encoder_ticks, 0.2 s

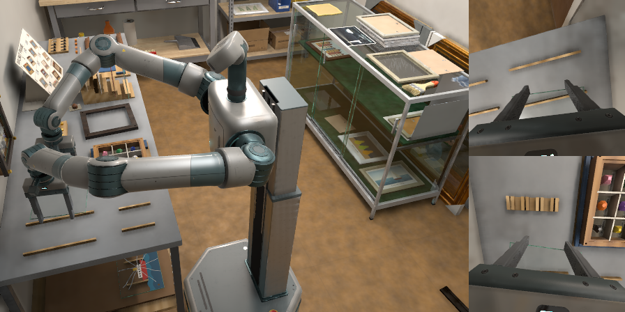R joints 111 28 -127 87 110 -67 146, 680 -214 92, 1 -3 -100, -99 12 -1, 91. L joints 102 6 -114 68 109 -75 140, 707 12 92, 0 3 -100, 99 -12 0, 90. Torso joints 722. Base. Camera 453 1159 1190, -25 -74 -63, -95 31 2
3314,2369,603,3041,3300,1291,3706,91,3212,2122,746,2824,3289,1191,3640,90,722,0,0,2048

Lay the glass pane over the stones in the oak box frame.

3336,2449,604,3154,3265,1300,3770,90,3225,2103,754,2897,3294,1225,3696,90,723,0,0,2048
